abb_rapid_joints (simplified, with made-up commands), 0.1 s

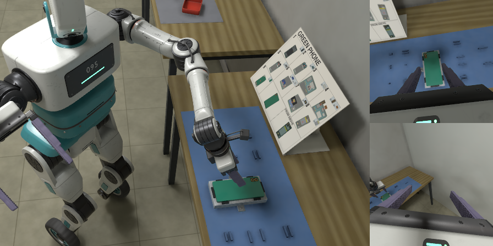R joints 11 85 53 133 -92 96 53, 387 -386 425, 87 -4 -48, -15 -97 -19, 128. L joints 99 -2 -103 48 -104 88 95, 660 88 140, 36 35 -86, 70 -71 0, 70. Torso joints 370. Base. Camera 814 -580 1102, -32 57 -75, 82 57 9
T_ROB_R: MoveAbsJ [11.1,85.4,53.3,133.1,-91.6,95.8,53.1], v10, fine, tool0;
T_ROB_R: g_MoveTo 128.0;
T_ROB_L: MoveAbsJ [99.2,-2.3,-103.4,48.1,-104.2,88.3,95.0], v10, fine, tool0;
T_ROB_L: g_MoveTo 70.2;
Set_torso [370.4];
Set_base [0.0,0.0,0.0];

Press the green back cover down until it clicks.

T_ROB_L: MoveAbsJ [100.4,-2.6,-102.8,48.1,-103.5,89.7,94.8], v150, fine, tool0;
Set_base [-0.1,0.0,0.0];
